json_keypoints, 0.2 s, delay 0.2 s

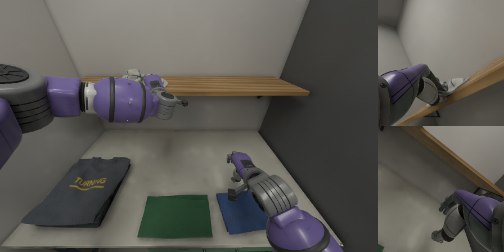R 413 -173 1022, 39 0 -92, 92 0 39, 53, tips 15 12 124, 21 81 125, 4 81 126, -13 82 122. L 659 156 1264, 76 36 -54, -49 -23 -84, 0, tips 15 -36 125, 21 -52 126, 3 -48 125, -12 -47 122. Base. Head 0 34. Camera 93 0 1452, 83 0 -56, 0 -100 0
{"right": {"points": [366.6, -173.0, 1132.9, 379.1, -172.7, 1008.0, 446.6, -172.7, 1036.2], "thumb": [14.7, 12.4, 124.2], "index": [21.5, 80.5, 125.3], "middle": [3.6, 80.7, 125.6], "ring": [-12.8, 81.8, 121.9]}, "left": {"points": [567.9, 112.5, 1329.2, 654.1, 153.5, 1255.8, 663.9, 158.2, 1272.6], "thumb": [14.8, -36.5, 125.2], "index": [21.1, -52.0, 126.2], "middle": [3.3, -48.3, 125.4], "ring": [-12.0, -46.9, 121.8]}, "base": [0.0, 0.0, 0.000], "head": [-0.001, 0.599]}

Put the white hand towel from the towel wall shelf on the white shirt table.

{"right": {"points": [366.8, -172.9, 1133.2, 379.1, -172.6, 1008.3, 447.1, -172.6, 1036.8], "thumb": [14.8, 12.0, 124.2], "index": [21.4, 80.3, 125.3], "middle": [3.6, 80.6, 125.6], "ring": [-12.8, 82.0, 121.9]}, "left": {"points": [559.3, 112.2, 1386.1, 643.1, 148.8, 1307.9, 653.8, 153.5, 1324.1], "thumb": [19.1, -70.3, 109.5], "index": [18.8, -31.0, 116.7], "middle": [4.8, -39.6, 120.3], "ring": [-12.5, -47.3, 121.7]}, "head": [-0.003, 0.598]}
